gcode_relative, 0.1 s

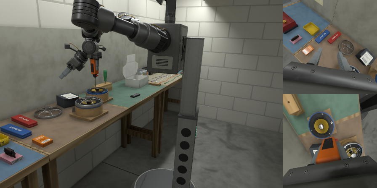R 574 2 272, -1 -1 -100, -96 28 1, 42. L 514 421 303, 66 24 -71, 34 -94 0, 50. Base. Camera -191 1304 531, 29 -91 -29, -95 -31 3

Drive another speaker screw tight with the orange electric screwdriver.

T1 G91 G1 X-0.6 Y-0.3 Z-7.5 A0.0 B-0.5 C0.5 S29.8
